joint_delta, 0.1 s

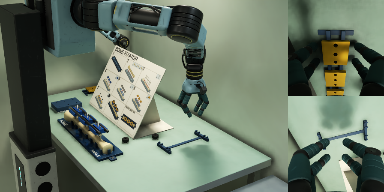R joints 90 59 -123 106 -100 59 63, 423 -279 140, 0 0 -100, -97 23 0, 24, tips 18 -20 131, 19 21 131, -19 20 131, -19 -20 131. L joints 66 43 -113 50 -78 49 -91, 504 405 23, 0 0 -100, -13 -99 0, 69, tips 19 43 131, 19 -43 131, -19 -43 131, -19 43 131. Torso joints 908. Base. Camera -518 -1436 795, 49 79 -37, 85 -53 0

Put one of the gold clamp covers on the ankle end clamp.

R500500500500500500500501t500500500i500500500m500500500r500500500 L499500500498500499499497t500494500i500506500m500506500r500494500 B500500500
